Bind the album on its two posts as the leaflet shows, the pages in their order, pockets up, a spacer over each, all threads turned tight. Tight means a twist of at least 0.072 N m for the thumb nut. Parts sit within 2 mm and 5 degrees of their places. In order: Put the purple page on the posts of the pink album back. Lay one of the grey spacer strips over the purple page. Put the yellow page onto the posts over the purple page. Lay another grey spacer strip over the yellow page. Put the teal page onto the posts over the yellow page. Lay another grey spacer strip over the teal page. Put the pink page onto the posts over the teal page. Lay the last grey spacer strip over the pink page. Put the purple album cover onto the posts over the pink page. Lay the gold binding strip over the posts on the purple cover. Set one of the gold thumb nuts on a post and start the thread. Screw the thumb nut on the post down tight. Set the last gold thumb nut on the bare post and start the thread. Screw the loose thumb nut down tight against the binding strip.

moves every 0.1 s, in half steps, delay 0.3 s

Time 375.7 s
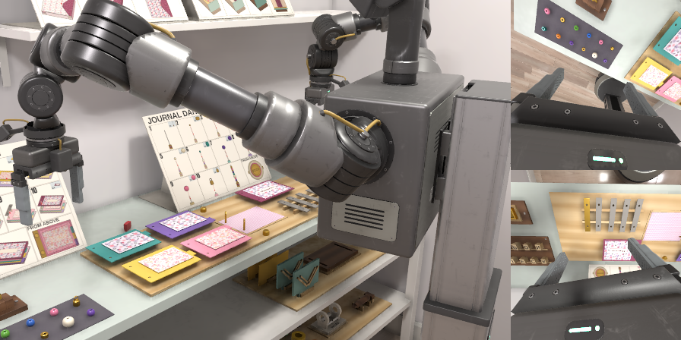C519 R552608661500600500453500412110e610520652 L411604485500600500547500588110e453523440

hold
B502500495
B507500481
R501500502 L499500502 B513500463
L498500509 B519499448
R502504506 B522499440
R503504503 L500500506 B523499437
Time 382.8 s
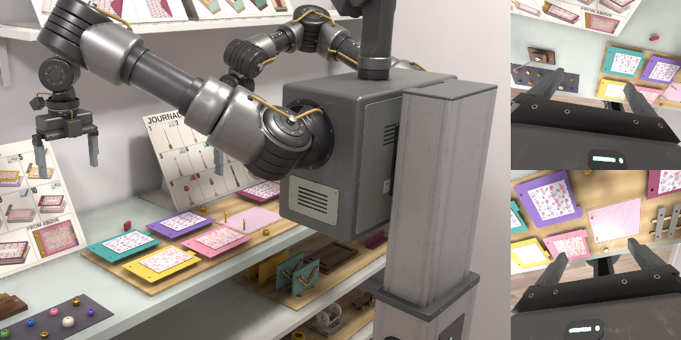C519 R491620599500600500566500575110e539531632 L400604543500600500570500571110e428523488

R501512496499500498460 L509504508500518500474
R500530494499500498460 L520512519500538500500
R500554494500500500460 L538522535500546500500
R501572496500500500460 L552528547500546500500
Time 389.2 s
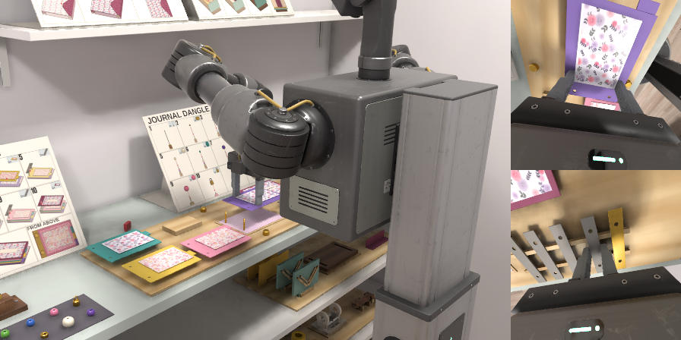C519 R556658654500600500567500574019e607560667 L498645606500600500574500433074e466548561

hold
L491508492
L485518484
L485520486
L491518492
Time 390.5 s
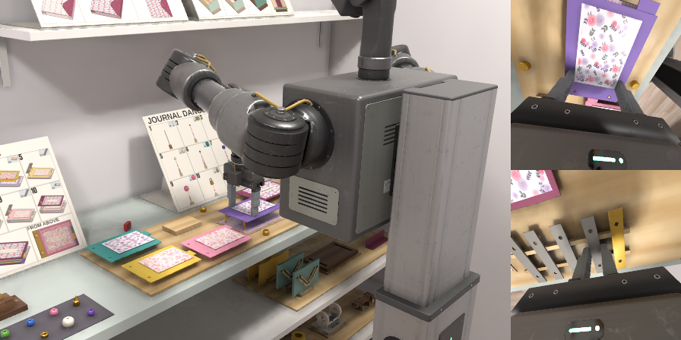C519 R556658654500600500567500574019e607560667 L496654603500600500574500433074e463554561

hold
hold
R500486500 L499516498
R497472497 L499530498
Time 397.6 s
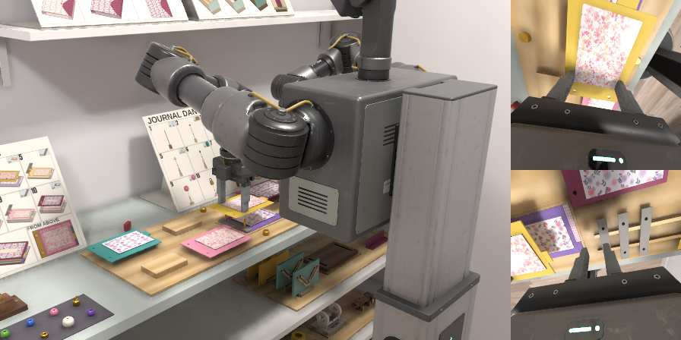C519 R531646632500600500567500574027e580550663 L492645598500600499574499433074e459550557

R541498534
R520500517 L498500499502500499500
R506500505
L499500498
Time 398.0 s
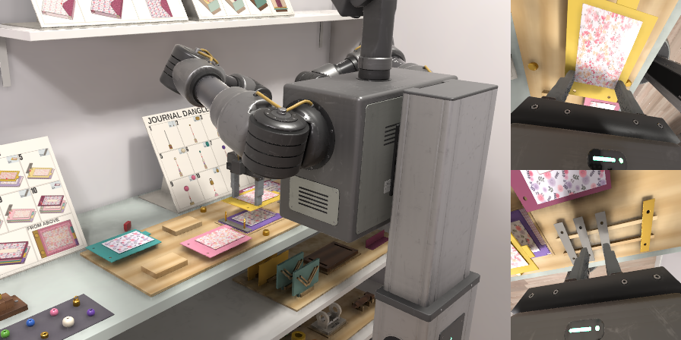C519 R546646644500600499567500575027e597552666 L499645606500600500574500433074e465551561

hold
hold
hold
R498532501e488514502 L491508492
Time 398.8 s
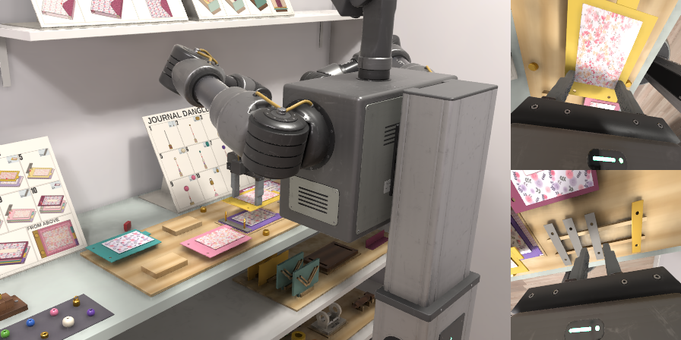C519 R547652645501600500567500574027e596555667 L497647604500600500574500433074e463552560

R501512498501500502487 L501516498
R500504500 L500516500
L498518501
L500518500
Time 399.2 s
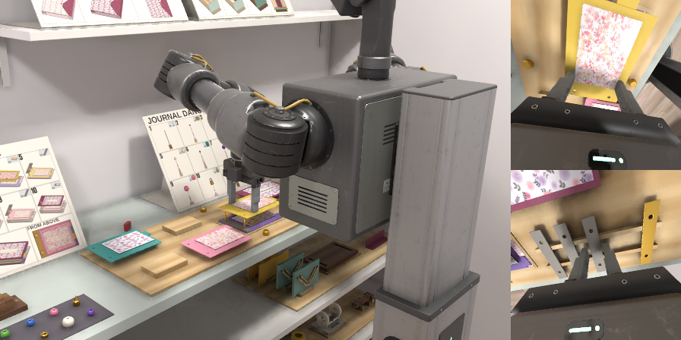C519 R547658645500600500567500574026e595560667 L496651603500600500574500433074e462554560

L500516500
L500510500
hold
hold
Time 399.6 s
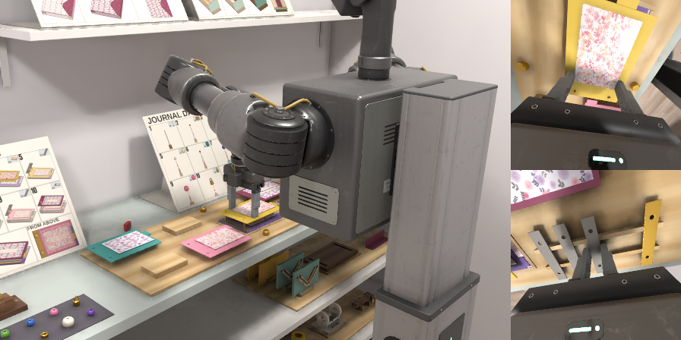C519 R547658645500600500567500574019e596560667 L496655603500600500574500433074e462557561

hold
L499510498
R500498500 L499520498
R500486500 L500518500
R497470497 L500512500500500500510
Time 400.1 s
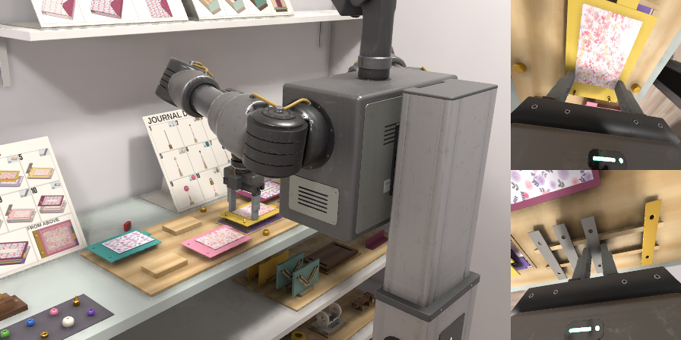C519 R547658645500600500567500574019e596560667 L496655603500600500574500433074e462558561

R486452488
R469444474
R448454457499500498500e435460486 L500496500
R431474443 L498488501e502484499
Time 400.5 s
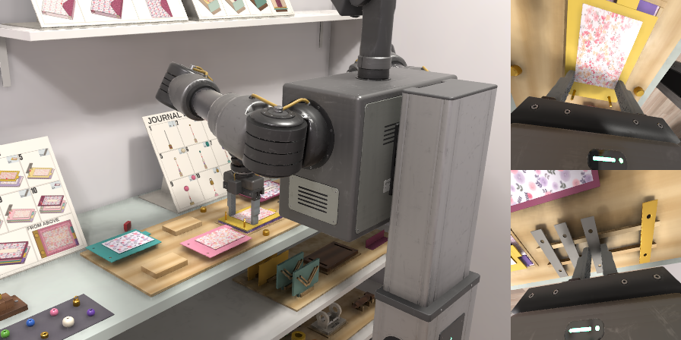C519 R546653644500600500567500574019e595556667 L496659603500600500575500433075e462560561

R422488436 L495466497
R422496434 L489448493
R424500433 L466446477
R422500434 L440454461
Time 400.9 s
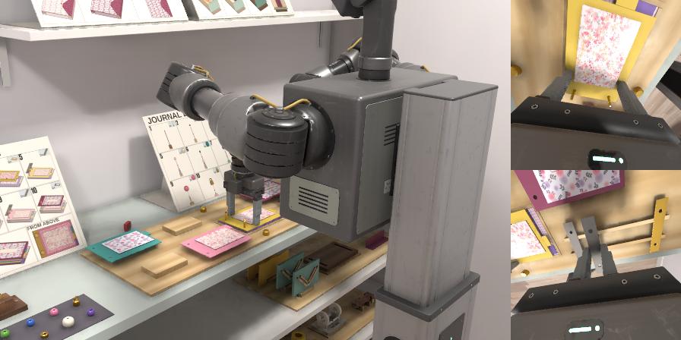C519 R535646635501600500567500574019e578550663 L496657603500600500575500433084e462557561

R422498434 L421472451
R422500434 L414490449e434480440
R422500434 L411498447
R422500436e418498441 L413500447
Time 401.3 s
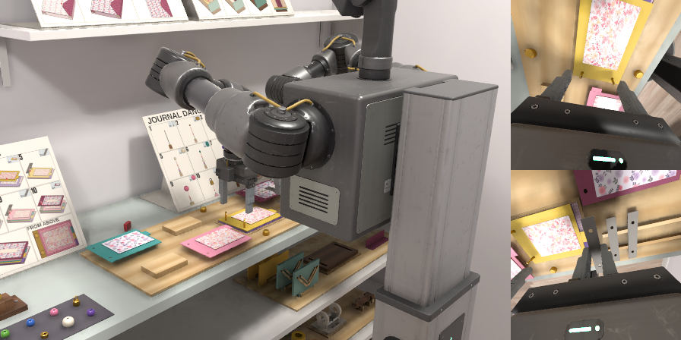C519 R517646619501600500567500574019e558551655 L485646596500600500575500433084e452550552

R425500437 L416500448
R427500438 L413500447
R441500449 L413498447
R458500465 L413500447e455492428
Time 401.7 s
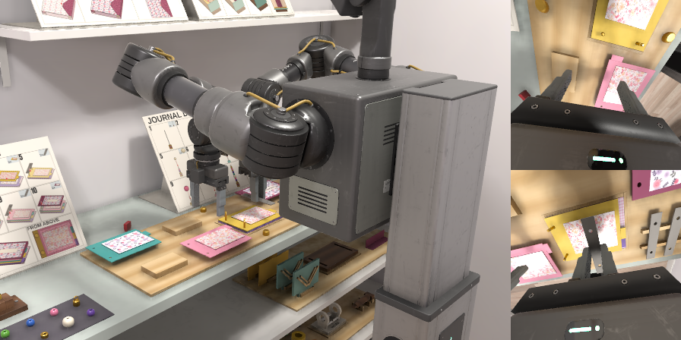C519 R500646605501600500567500574019e541551642 L466646585500600500575500433084e439548538

R480498483 L415500446e463492432
R494498495 L414498449e467494433
L414498450e470498434
L413500447e474496435
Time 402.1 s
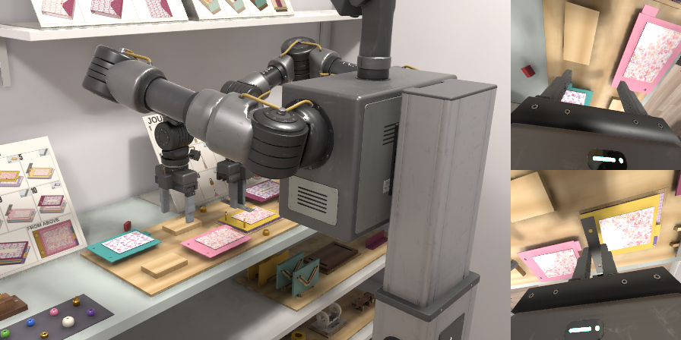C519 R491646597501600500567500574019e532552634 L447646573500600500574500433084e429547523

L413500447
L418500449
L434500459
L454500472
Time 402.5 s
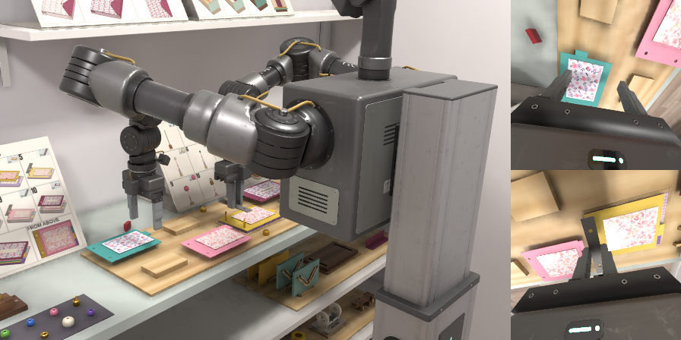C519 R490646597500600500567500574019e532552634 L429646562500600500574500433084e424546509

L477500486e493510483
hold
hold
hold
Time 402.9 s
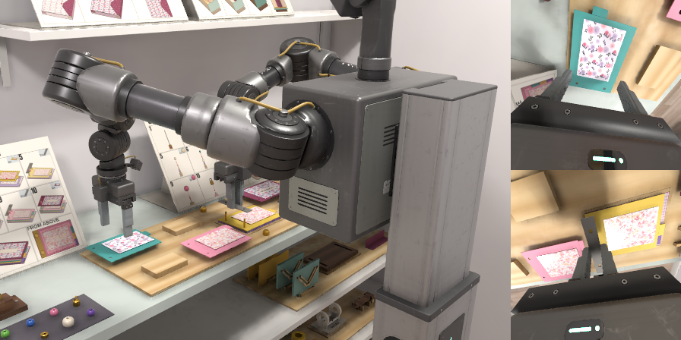C519 R490646597500600500567500574019e532552634 L419646556500600500575500433084e421548501

hold
L500498500
hold
L500498500
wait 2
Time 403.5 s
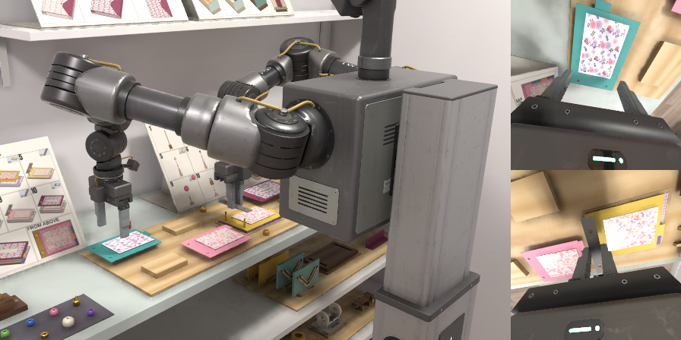C519 R491646597500600500567500574019e532552634 L418646556500600500575500433084e421548501

hold
R502516499 L499528498
R502530499 L499554498
R500530500 L499554498
R498522501 L498538501
R499518498 L500522500
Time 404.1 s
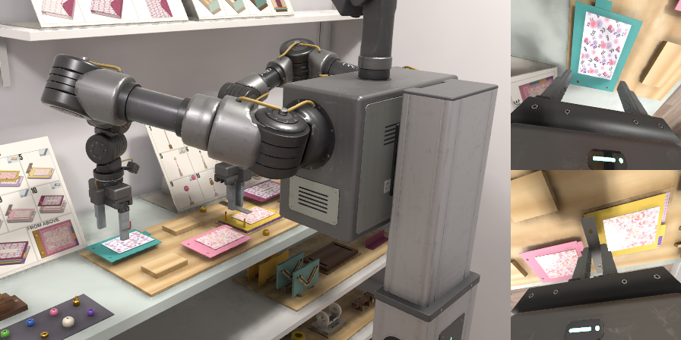C519 R491649597500600500567500574019e532555634 L418651555500600500575500433084e420552502

R501516498 L502512499500500500484
R502516499
R502516499
R500510500
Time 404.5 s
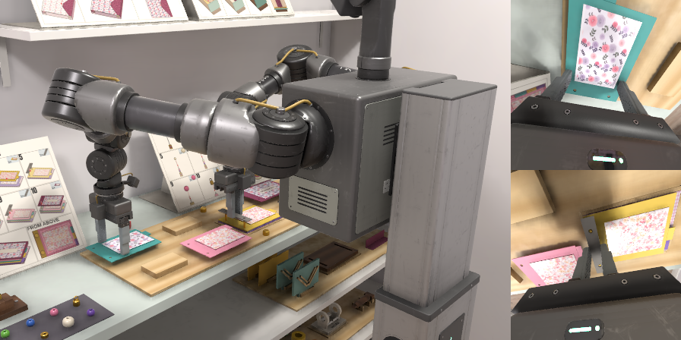C519 R491653597500600500567500574019e531558634 L418657555500600500575500433084e420556503

R500504500
hold
hold
hold
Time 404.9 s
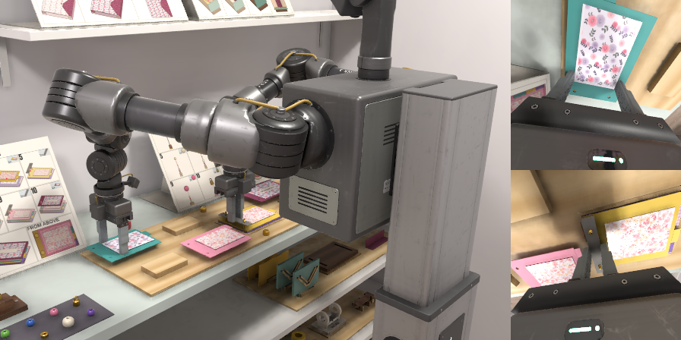C519 R491656597500600500567500574019e531560634 L418657555500600500575500433074e420556503

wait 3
L502502499
hold
hold
R500508500 L502488499
R500516500 L504472501
R500514500 L516452510
R502510499500498500510 L534442521e510460512
R502504499500498500504 L558454535e516464533
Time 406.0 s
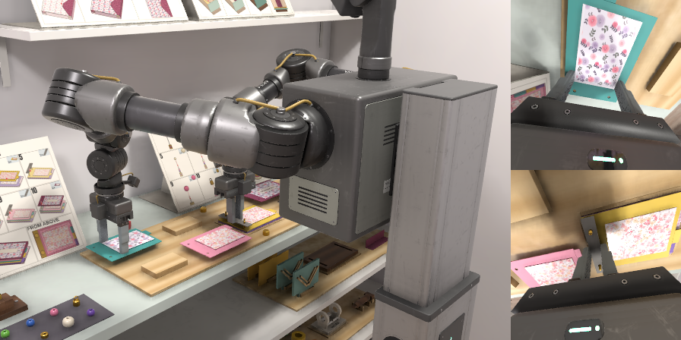C519 R491657597500600500567500574019e531561634 L419655555500600500575500433074e420554502

L574474547e519480549
R500496500 L583490553e522492558
R501488502 L584498552
R503466503 L587500553
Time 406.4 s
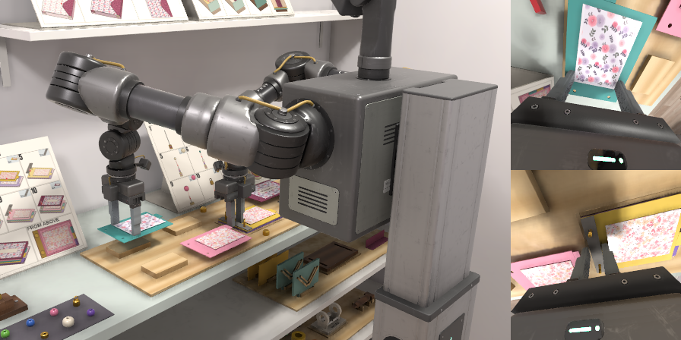C519 R491658597501600500566500575023e530562634 L432645564500600500575500433074e423548508

R511448507500500500504 L584498552
R536444529e536452531 L587498553
R564454552500502500500e562456553 L586500551
R583472567 L587500553
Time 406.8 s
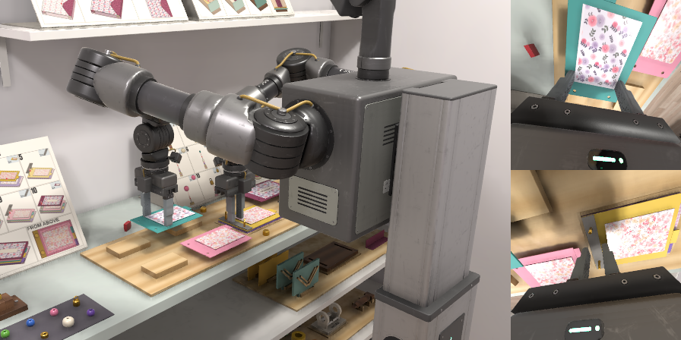C519 R491652598500600500566500575026e532557635 L447645574500600500575500433074e429548523

R588490570 L585498554e549498567
R588498570 L585498554
R588500570 L584500552
R588500570 L584500552
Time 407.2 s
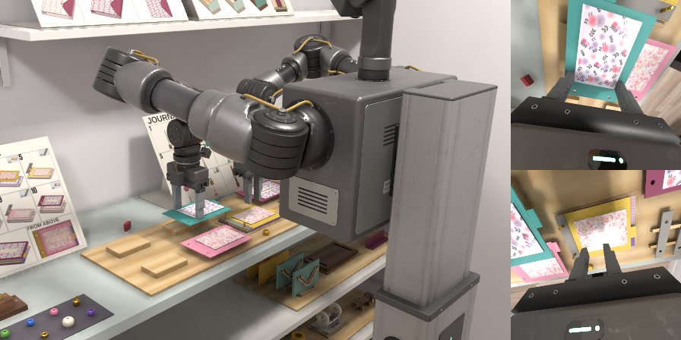C519 R507646610500600500567500574027e547551648 L465645585500600500575500433074e438549537

R588500570e601496545 L584500552
R583500567e601496539 L584500552
R577500561e595500530 L579500549
R560500549e577502521 L566498541
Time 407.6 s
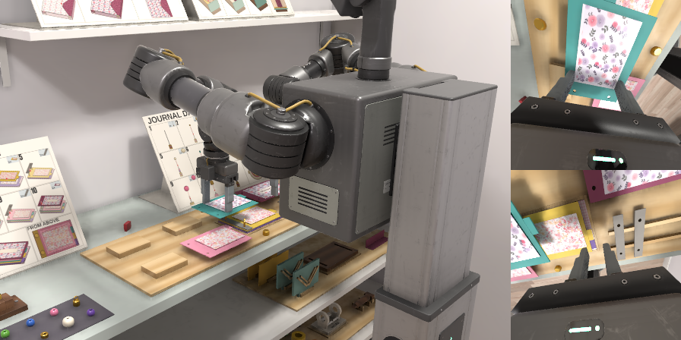C519 R525646626500600500567500574027e569550659 L483645596500600500575500433074e451550551

R541500534e553500511 L546498528
R520500517 L523500514
L505500503502500499500
R500498500502502499500
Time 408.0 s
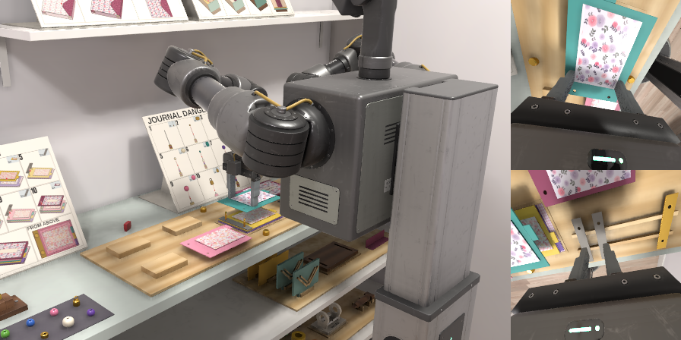C519 R539646636500600499567500574027e585551664 L498645605500600499575500433074e464551560

hold
hold
R500534500 L494508493
R499564498 L485516486
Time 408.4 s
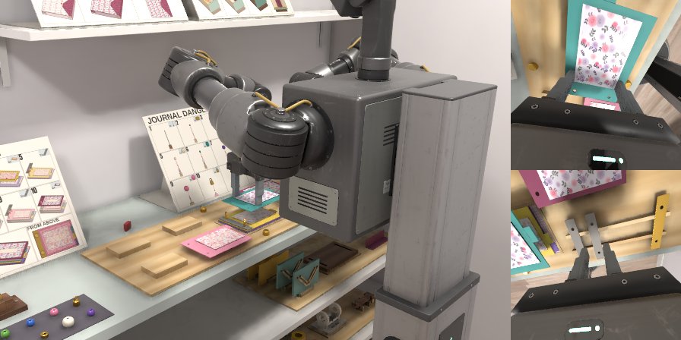C519 R539646637500600500567500574027e587550665 L498645606500600500575500433074e464552561

R499562498 L484520488
R498540499 L490518495
R499522498 L499518496
R502512499500502500487 L501516498
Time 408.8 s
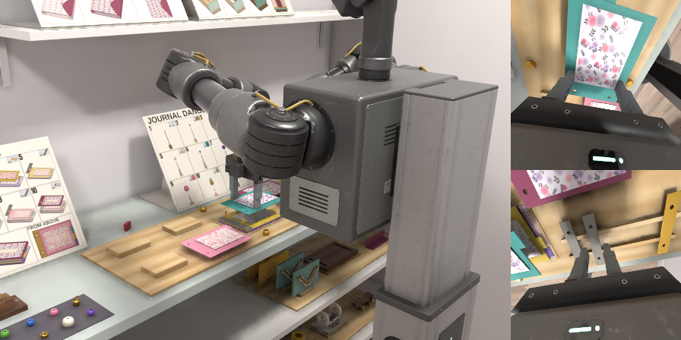C519 R539655637501600500567500574027e584558665 L496648604500600500575500433074e462553560

L502516499
L500518500
L500518500
L500516500
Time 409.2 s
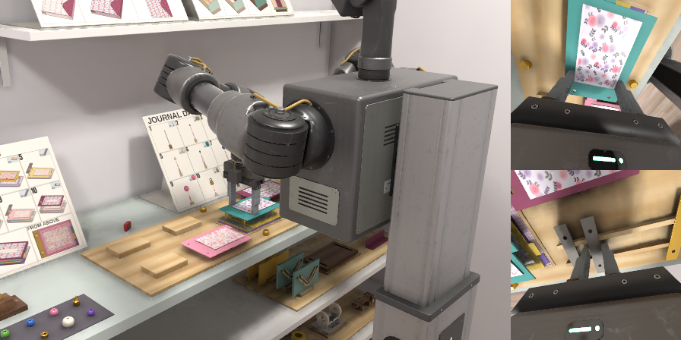C519 R540659637501600500568499573019e584560665 L496652603500600500575500433074e462556560

hold
hold
L500500500
hold
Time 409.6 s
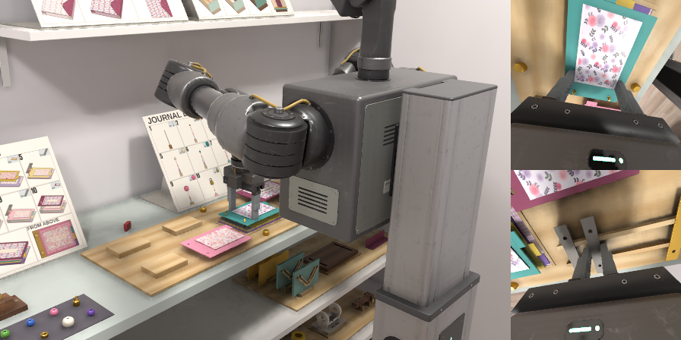C519 R539659637501600500568500573019e584560665 L496655603500600500575500433074e462559560

hold
L500506500
L500510500
L499510498
R500498500 L499508498500500500510
R499486498
R497470497
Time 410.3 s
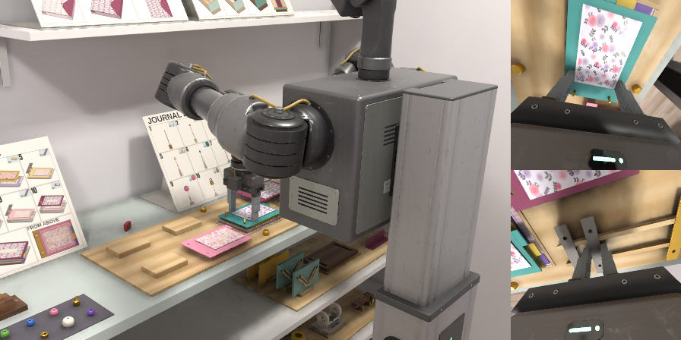C519 R539659637501600500568500573019e584560665 L496657603500600500575500433074e462560561

R486452488e490462495 L500496500e504490501
R470444476500498500500e469454486 L499488498
R448454459e439462478 L498466494
R431474445e419480474 L492450486
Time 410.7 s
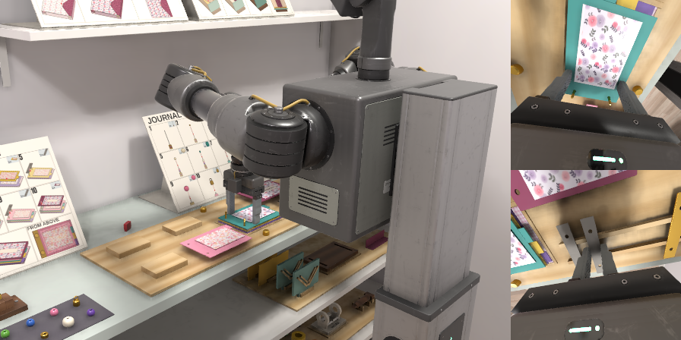C519 R539654636500600500568500573019e583556665 L496657603500600500575500433084e462560561

R421488438e407492467 L478452463
R422498436e404498460 L467464437
R420500434 L459478420
R420500436 L456492415
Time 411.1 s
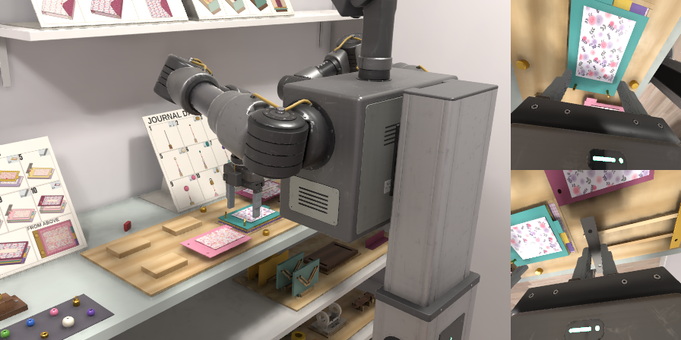C519 R525646626501600500567499574019e568550659 L494649600500600500575500433084e458553557

R420498436 L455498413
R422500436 L456500415498502501500
R423500437 L458500415
R426500441 L458500416e452492437
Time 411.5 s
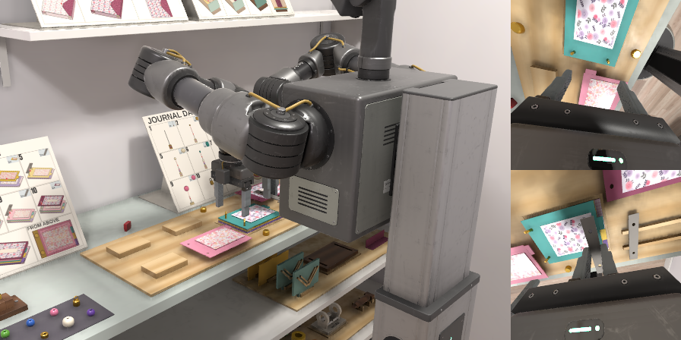C519 R508646612501600500567499574019e548551649 L485646582500600501575500433084e444550545

R441500451 L465500433e461492445
R458500465 L475500451e473496460
R480500483499498502500 L489500476
hold
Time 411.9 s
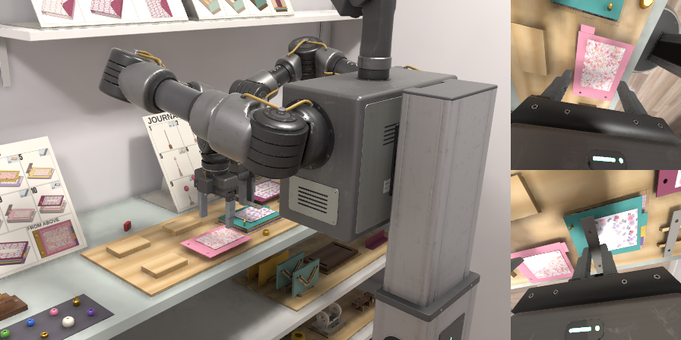C519 R493646599501600500567499574019e534553637 L477646565500600500574500433084e434549532

hold
R501498502
L499500498
hold
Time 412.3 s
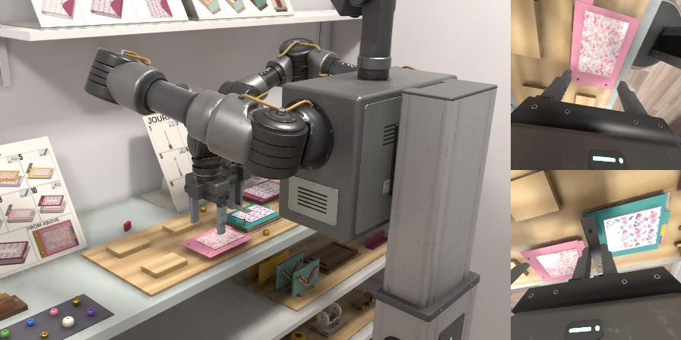C519 R491646597500600500567500574019e532553635 L475646563500600500574500433084e433549529

L498500499
hold
hold
hold
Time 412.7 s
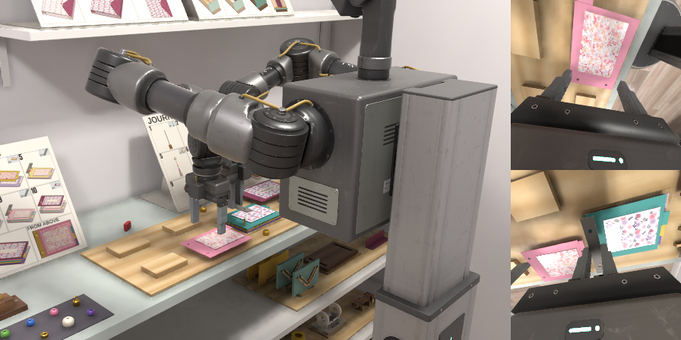C519 R490646597500600500567500574019e532553634 L475646562500600500574500433084e432549529

hold
R501516498 L500528500
R501530498 L500554500
R500530500 L500554500500498500500
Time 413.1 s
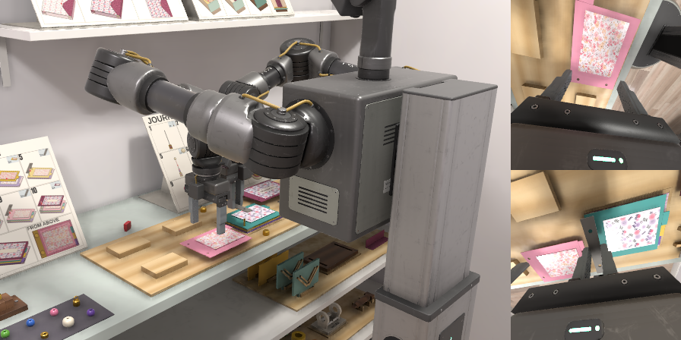C519 R490646597500600500567500574019e532553635 L475646562500600500574500433084e432549529

R499522502 L501536502
R502518499 L502522499
R501516498 L502512499502500499484
R500516500
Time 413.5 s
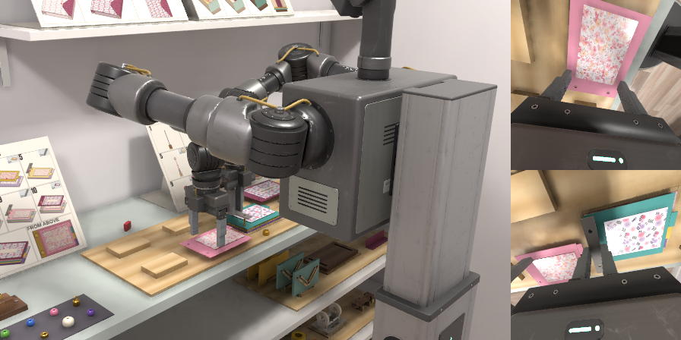C519 R491652597500600500567500574019e532557634 L475656562500600500575500433084e432557531

R500518500e497506497 L500502500500500500500
hold
hold
hold
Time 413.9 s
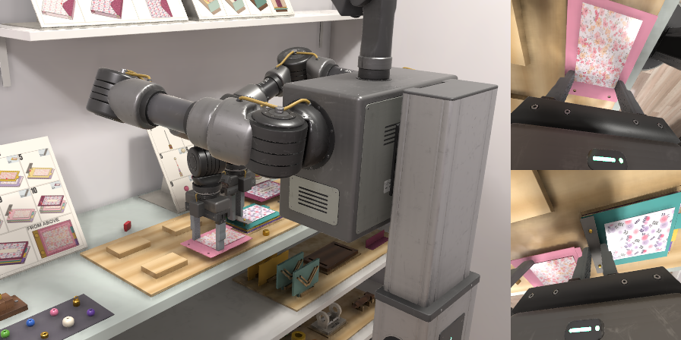C519 R491656597500600500567500574019e531559634 L475657562500600500574500433074e432559531

R500500500
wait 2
R500506500
R500512500500500500510
R500510500500500500504
R500502500
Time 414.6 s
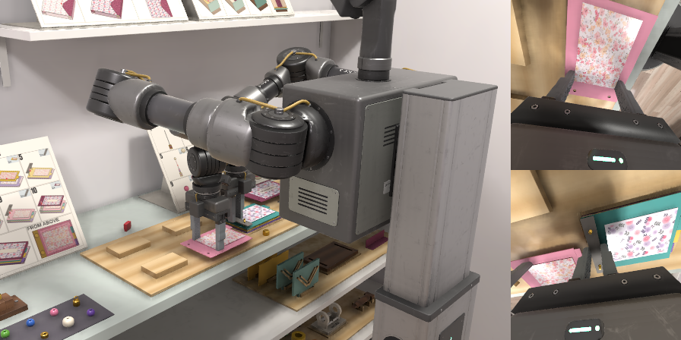C519 R491656597500600500567500574019e531559634 L475657562500600500574500433074e432559531

R500494500
R500486500
R503468503
R514452511500500500504 L500500500
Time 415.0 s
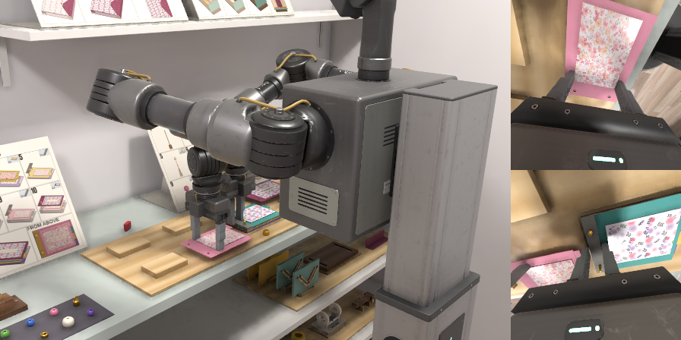C519 R491657597500600500567500574023e531560634 L475657562500600500574500433074e432559531

R541450532 L500488500
R570460554 L501472504
R587480566 L511452517e511456507
R593494568499502498500 L521442535e526448524
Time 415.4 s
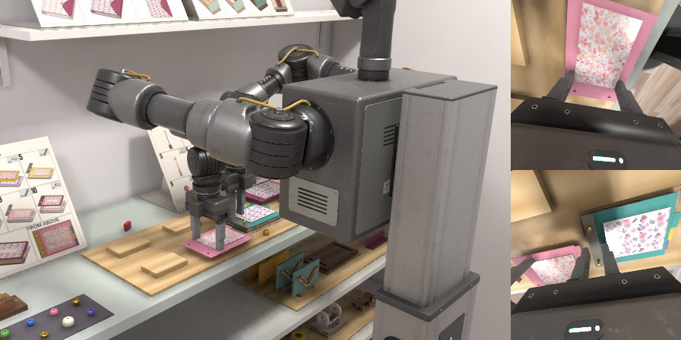C519 R494648600500600500567500574027e535554638 L475657562500600500574500433074e432558531

R594500570 L532454557
R591500569 L538476572
R587500566e596494549 L542490579
R579500562e591492540 L545496581
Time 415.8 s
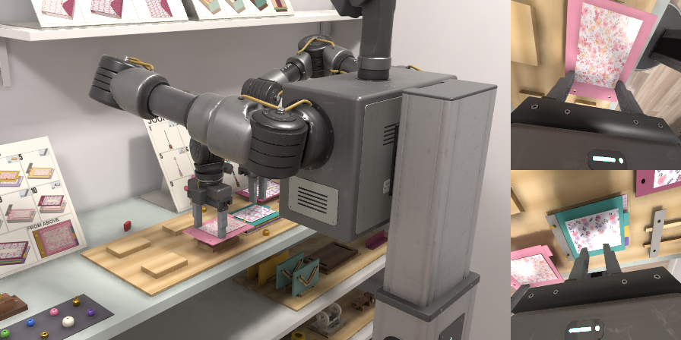C519 R511646612500600500567500574027e553551652 L478647567500600500574500433074e436549535

R562500546 L546498582
R543498531 L545500581
R522500516 L543500581
R507500504 L542500577
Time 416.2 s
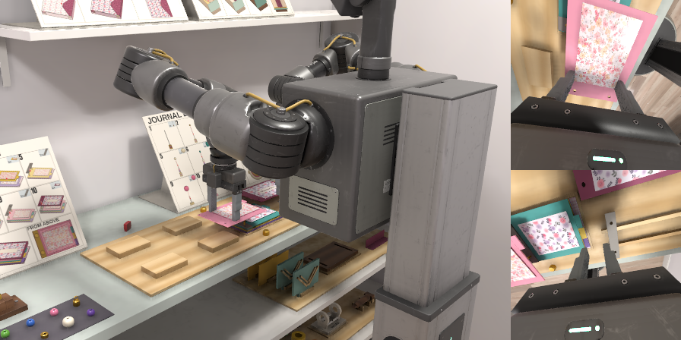C519 R528646626500600499567500574027e572550661 L487645584500600499574500433074e448550549

L533500563e558500539
L526500546
L513498523
L504498507
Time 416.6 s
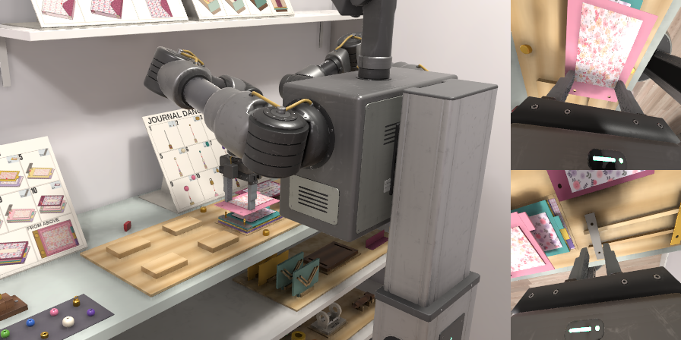C519 R532646629500600500567500574027e576550662 L496645601500600499575500433074e461551559

hold
hold
R500532500 L491508490
R501562502 L485518484
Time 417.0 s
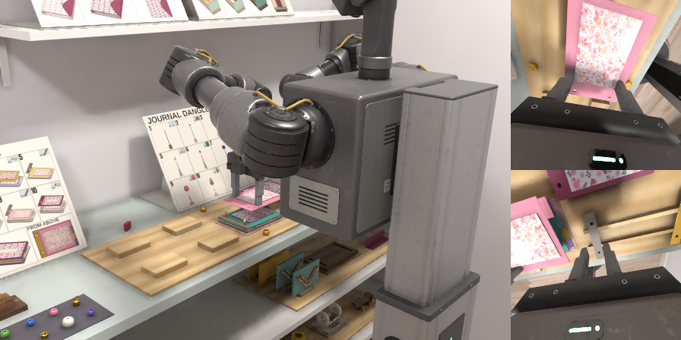C519 R532646629500600500567500574027e576550662 L498645606500600500574500433074e464551561

R500562500 L486522488
R498540501 L492520494
R500522500 L499518496500502500500
R502510499501500502487 L501516498
